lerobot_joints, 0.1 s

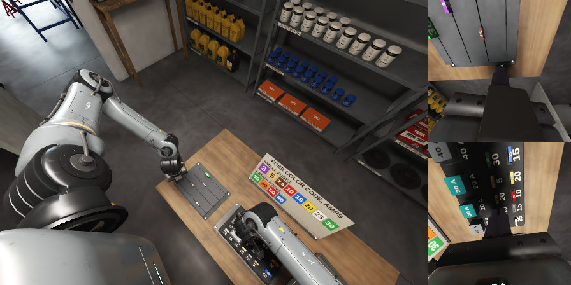R joints 63 4 -110 91 -69 -27 75, 301 26 71, 0 0 -100, -98 -19 0, 4. L joints 31 75 -89 118 -42 -40 23, 198 378 50, 1 9 -100, -100 7 0, 0. Torso joints 737. Base. Camera 196 55 892, 26 40 -88, 84 -55 0
{"right_j1.pos": 63.0, "right_j2.pos": 3.9, "right_j3.pos": -109.6, "right_j4.pos": 90.6, "right_j5.pos": -68.8, "right_j6.pos": -27.2, "right_j7.pos": 75.3, "right_grip.pos": 4, "left_j1.pos": 30.6, "left_j2.pos": 75.2, "left_j3.pos": -89.5, "left_j4.pos": 117.5, "left_j5.pos": -41.7, "left_j6.pos": -40.2, "left_j7.pos": 22.5, "left_grip.pos": 0, "t1.pos": 736.7, "forward.pos": 0.0, "left.pos": 0.0, "turn_left.pos": 0.0}

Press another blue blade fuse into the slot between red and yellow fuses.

{"right_j1.pos": 62.4, "right_j2.pos": 3.9, "right_j3.pos": -110.0, "right_j4.pos": 89.8, "right_j5.pos": -68.0, "right_j6.pos": -27.4, "right_j7.pos": 74.4, "right_grip.pos": 0, "left_j1.pos": 30.6, "left_j2.pos": 75.3, "left_j3.pos": -89.5, "left_j4.pos": 117.5, "left_j5.pos": -41.6, "left_j6.pos": -40.2, "left_j7.pos": 22.5, "left_grip.pos": 0, "t1.pos": 736.6, "forward.pos": -0.1, "left.pos": 0.0, "turn_left.pos": 0.0}
